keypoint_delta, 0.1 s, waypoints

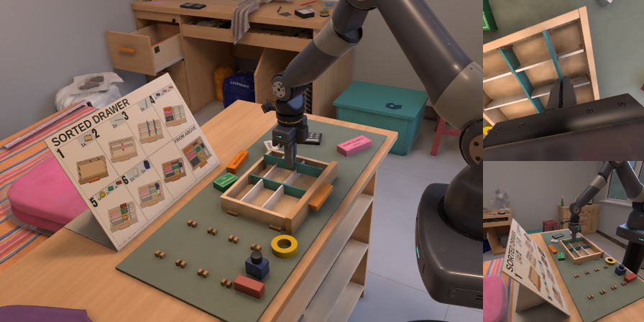R 85 680 1060, 0 100 0, 53 0 84, 3. Base. Camera 741, -4 53 85, 100 7 0

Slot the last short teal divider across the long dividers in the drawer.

R501510500501500505496500497 B500500500
